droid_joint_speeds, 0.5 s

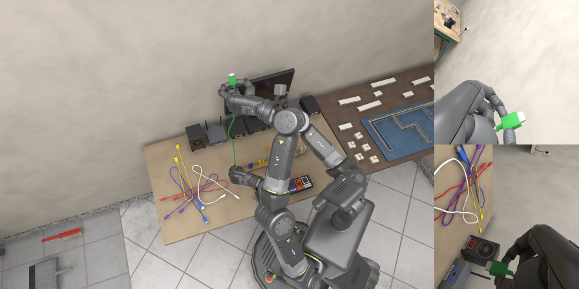R joints 117 14 -115 122 36 -93 50, 498 -54 197, 61 -62 -48, 71 70 1, 6, tips 15 32 124, 16 63 125, 7 44 66, -9 41 58, -21 40 52. L joints 148 -7 -71 38 59 -79 130, 531 -68 785, 74 -66 -14, -66 -75 8, 8, tips 18 -30 107, 18 -62 109, 7 -45 63, -10 -43 56, -22 -42 51. Torso joints 248. Base. Camera 224 434 1461, 29 -38 -88, -83 -55 -4

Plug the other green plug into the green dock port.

[0.00, -0.01, 0.00, -0.02, 0.01, 0.00, -0.01, 1.00, 0.000, 0.000, 0.000, 0.000, 0.000, 0.000, 0.000, 0.002, -0.004, -0.001, 0.002, -0.002, -0.001, 0.002, -0.002, -0.01, 0.02, 0.00, 0.02, 0.00, 0.00, 0.00, 1.00, 0.000, 0.000, 0.000, 0.000, 0.000, 0.000, 0.000, 0.000, 0.000, 0.000, 0.000, 0.000, 0.000, 0.000, 0.000, 0.000, -0.186, -0.152, -0.357]
